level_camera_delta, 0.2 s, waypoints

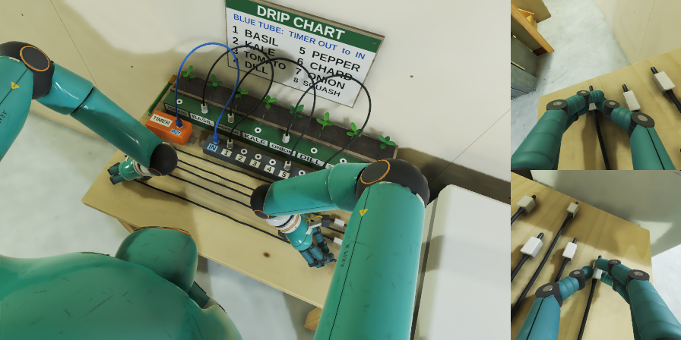R 199 827 217, 65 71 -28, -10 -29 -95, 5, tips 0 -12 145, 12 7 147, -12 13 146. L -341 828 443, -66 70 27, 60 28 75, 0, tips 0 7 143, 12 3 141, -12 -14 147. Base. Camera 1567, 3 88 48, 100 -3 0

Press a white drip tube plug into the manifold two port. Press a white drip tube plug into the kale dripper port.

R499496501500500500495t500530482i500478488m500475488 L501495499500500500500t500475484i500512492m500529485 B500500500
